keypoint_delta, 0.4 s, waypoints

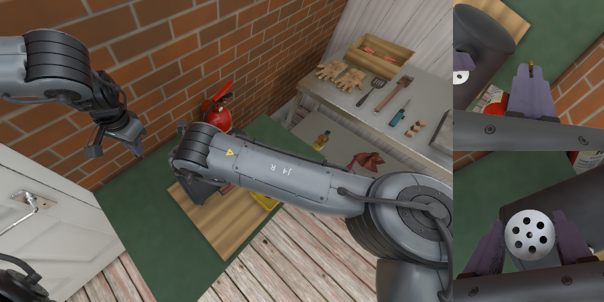R -123 521 286, -25 84 49, 89 0 45, 56. L -251 453 280, 0 100 0, -94 0 35, 3. Base. Camera 796, 0 85 52, 100 0 0

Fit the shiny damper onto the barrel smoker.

R499521499510499505492499496 L500500500504500498495500501 B500500500
